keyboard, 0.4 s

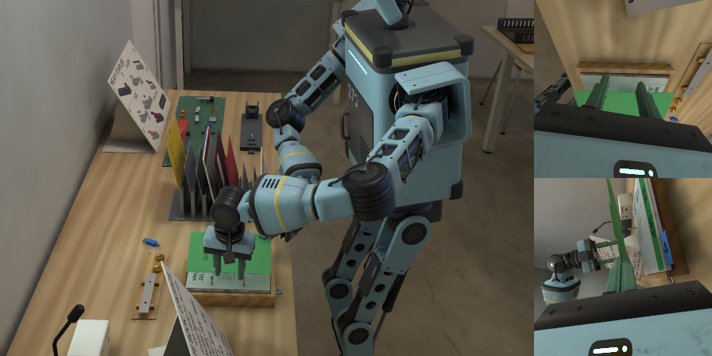R 32 1029 1446, -64 8 -77, -1 99 11, 0. L -51 1010 1272, 0 99 15, -98 -3 19, 45. Base. Camera 1916, 2 51 86, 100 -4 0

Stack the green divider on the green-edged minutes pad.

R> a1 f2 s2
